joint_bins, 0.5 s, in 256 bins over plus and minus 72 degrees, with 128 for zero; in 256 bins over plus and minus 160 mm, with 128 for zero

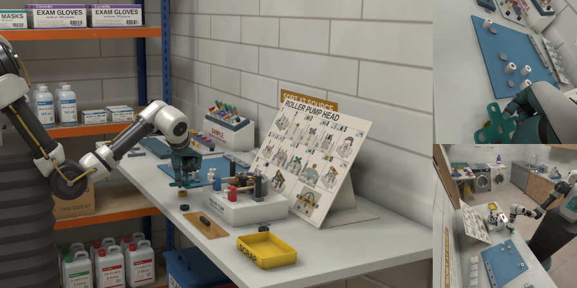R joints 22 5 105 31 -98 -35, 503 -175 49, 0 0 -100, 69 73 0, 17, tips 15 25 124, 16 68 125, 6 45 63, -10 43 56, -22 42 51. Torso joints 433. Base. Camera -98 -1666 554, 42 88 -24, 90 -43 0

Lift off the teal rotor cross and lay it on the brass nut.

126 126 123 126 133 124 7 127 121 130 127 135 130 128 128 128 128 128 128 128 128 128 128 128 128 128
